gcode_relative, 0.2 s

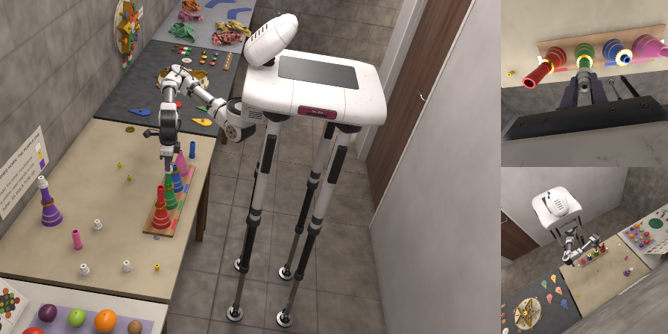R 496 184 230, 0 0 -100, 10 -99 0, 23. Base. Camera 179 1418 1301, 0 -77 -63, -99 -10 12

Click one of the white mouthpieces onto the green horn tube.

G91 G1 X-0.1 Y-0.1 Z6.5 A0.0 B0.0 C0.0 S13.4
